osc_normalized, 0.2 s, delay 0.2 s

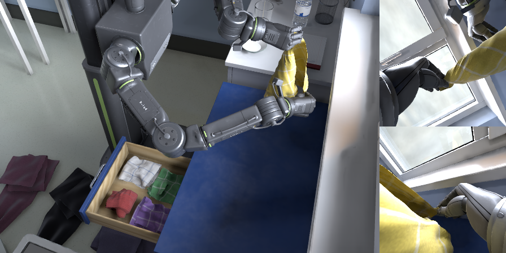R 662 -85 353, 0 90 -44, 100 0 0, 0, tips 11 36 105, 17 41 105, 3 41 106, -11 38 102, -23 40 91. L 595 -66 545, 58 76 -31, -80 60 0, 0, tips 12 -36 105, 17 -44 106, 2 -40 107, -10 -38 102, -23 -40 91. Base. Camera 606 -992 1217, -23 60 -77, 95 32 -3

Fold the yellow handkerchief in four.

[-0.010, -0.045, -0.001, -0.036, -0.012, 0.001, 1.00, 0.000, 0.000, 0.000, 0.000, 0.000, 0.000, 0.000, 0.000, 0.000, 0.000, 0.000, 0.000, 0.000, 0.000, 0.000, -0.003, -0.003, -0.008, 0.002, 0.002, -0.070, 1.00, 0.000, 0.000, 0.000, 0.000, 0.000, 0.000, 0.000, 0.000, 0.000, 0.000, 0.000, 0.000, 0.000, 0.000, 0.000, 0.000, 0.000, 0.000]
